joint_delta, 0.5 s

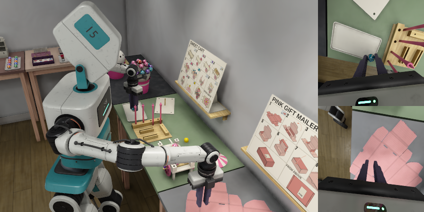R joints 103 27 -121 66 -69 72 -84, 583 -224 108, 0 0 -100, 89 45 0, 20. L joints 92 128 -103 131 82 -82 53, 175 496 86, 0 0 -100, 75 -66 0, 29. Torso joints 373. Base. Camera 481 -1050 1054, -8 85 -52, 99 10 1

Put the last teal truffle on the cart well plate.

R502500501499501503499500 L530424694550644331447499 T497 B500500500
